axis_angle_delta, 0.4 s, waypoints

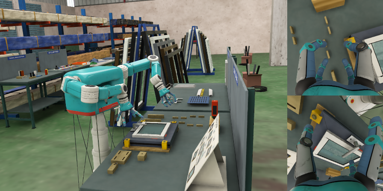R 358 -90 161, 18 12 -98, -13 99 9, 126, tips 0 -73 124, 93 0 111, 0 72 124, -96 0 108. L 442 340 177, 58 0 -82, 58 -70 41, 60, tips 0 37 123, 36 0 123, 0 -37 123, -37 0 123. Base. Camera 1369 -1470 712, -53 82 -22, 84 53 -5

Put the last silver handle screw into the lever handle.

right position: 0.9 -2.4 -0.5; rotation: -0.36 0.14 0.92 3.6; gripper: 10.3; thumb: 0.0 1.6 0.0; index: 0.2 0.0 -0.2; middle: 0.0 -1.6 0.0; ring: 0.0 0.0 0.0
left position: -0.1 0.0 0.0; gripper: 6.0; thumb: 0.0 0.0 0.0; index: 0.0 0.0 0.0; middle: 0.0 0.0 0.0; ring: -0.1 0.0 0.0
base: 0.0 0.0 0.0
